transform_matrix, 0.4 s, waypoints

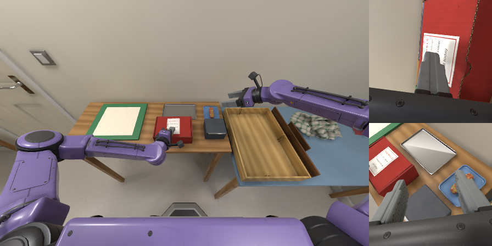R 607 -221 248, 46 68 -57, 82 -57 0, 70. L 520 68 111, 88 -25 -40, -40 7 -92, 0. Base. Head 0 52. Camera 126 0 665, 62 0 -78, 0 -100 0
right matrix: 0.325 0.825 0.462 0.607 0.470 -0.565 0.678 -0.221 0.821 -0.003 -0.572 0.248; gripper: 0.070
left matrix: -0.256 -0.396 0.882 0.520 -0.966 0.071 -0.248 0.068 0.035 -0.916 -0.401 0.111; gripper: 0.000
base: 0.000 0.000 0.000
head: 0.000 0.901

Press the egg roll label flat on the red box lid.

right matrix: 0.321 0.827 0.462 0.607 0.478 -0.562 0.675 -0.221 0.818 0.004 -0.575 0.248
left matrix: -0.202 -0.558 0.805 0.586 -0.979 0.115 -0.166 0.068 0.000 -0.822 -0.570 0.111
